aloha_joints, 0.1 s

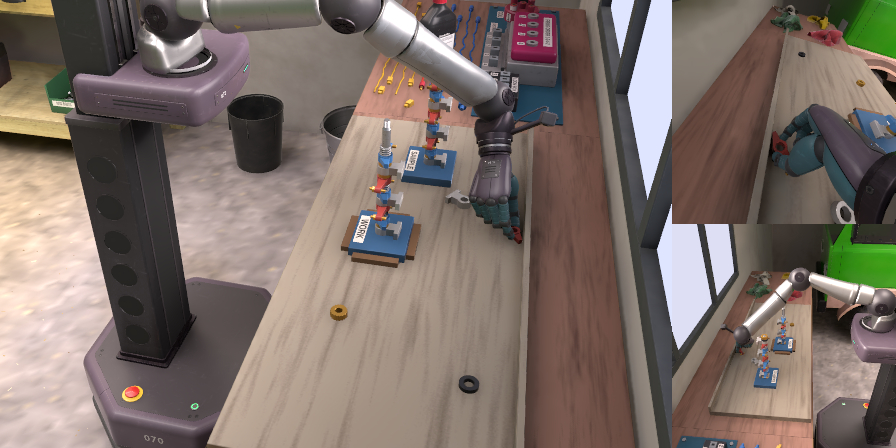R joints 10 80 35 60 91 -71 -20, 711 -55 42, 37 -8 -93, -21 -98 0, 10, tips 15 29 124, 15 63 125, 7 44 68, -10 40 61, -21 40 55. Torso joints 705. Base. Camera 662 -1207 864, -19 78 -59, 97 24 0
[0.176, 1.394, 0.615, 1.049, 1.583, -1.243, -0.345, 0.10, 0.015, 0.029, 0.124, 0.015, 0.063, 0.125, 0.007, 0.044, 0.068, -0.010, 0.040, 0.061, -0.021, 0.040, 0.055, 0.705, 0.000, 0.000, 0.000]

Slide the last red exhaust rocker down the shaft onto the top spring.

[0.176, 1.394, 0.615, 1.049, 1.583, -1.243, -0.345, 0.00, 0.016, 0.035, 0.122, 0.016, 0.057, 0.123, 0.007, 0.044, 0.065, -0.010, 0.040, 0.059, -0.021, 0.040, 0.053, 0.705, 0.000, 0.000, 0.000]
